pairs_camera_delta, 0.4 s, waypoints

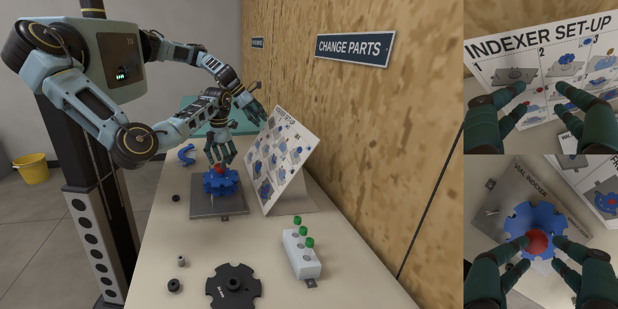R -39 23 838, 2 90 44, 77 27 -58, 30, tips 18 -23 131, 19 23 130, -19 23 131, -19 -23 131. L 120 -146 978, 65 73 23, -17 43 -89, 39, tips 19 27 131, 19 -28 131, -19 -27 131, -19 28 131. Base. Camera 1378, -1 -90 -44

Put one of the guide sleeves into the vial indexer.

R: position x=+18 y=+46 z=-106 rotation rx=+4.3 ry=+14.1 rz=-5.8 grip=-9 thumb thumb_x=+0 thumb_y=+4 thumb_z=-1 index index_x=+0 index_y=-7 index_z=-1 middle middle_x=+0 middle_y=-8 middle_z=-2 ring ring_x=+0 ring_y=+8 ring_z=-2 | L: position x=+0 y=+0 z=-1 rotation rx=+0.1 ry=+0.0 rz=+0.0 grip=-1 thumb thumb_x=+0 thumb_y=+0 thumb_z=+0 index index_x=+0 index_y=+0 index_z=+0 middle middle_x=+0 middle_y=+0 middle_z=+1 ring ring_x=+0 ring_y=+0 ring_z=+0 | base forward=+0 left=+0 turn_left=+0.0
